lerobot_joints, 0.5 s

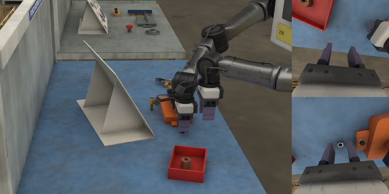R joints 71 -16 -92 35 77 -77 64, 589 131 28, 0 0 -100, -20 -98 0, 36. L joints 72 45 -77 93 78 -91 33, 562 267 140, 0 0 -100, -21 -98 0, 46. Torso joints 384. Base. Camera 1174 1531 787, -27 -88 -39, -96 29 2
{"right_j1.pos": 71.5, "right_j2.pos": -15.8, "right_j3.pos": -92.0, "right_j4.pos": 35.1, "right_j5.pos": 77.1, "right_j6.pos": -77.4, "right_j7.pos": 64.4, "right_grip.pos": 38, "left_j1.pos": 72.4, "left_j2.pos": 45.3, "left_j3.pos": -76.7, "left_j4.pos": 92.6, "left_j5.pos": 78.0, "left_j6.pos": -91.3, "left_j7.pos": 33.5, "left_grip.pos": 49, "t1.pos": 384.4, "forward.pos": 0.0, "left.pos": 0.0, "turn_left.pos": 0.0}

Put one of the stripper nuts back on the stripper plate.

{"right_j1.pos": 70.3, "right_j2.pos": -17.0, "right_j3.pos": -92.1, "right_j4.pos": 32.0, "right_j5.pos": 76.6, "right_j6.pos": -76.1, "right_j7.pos": 63.2, "right_grip.pos": 0, "left_j1.pos": 72.4, "left_j2.pos": 45.3, "left_j3.pos": -76.7, "left_j4.pos": 92.6, "left_j5.pos": 78.0, "left_j6.pos": -91.3, "left_j7.pos": 33.4, "left_grip.pos": 49, "t1.pos": 384.4, "forward.pos": 0.0, "left.pos": 0.1, "turn_left.pos": 0.0}
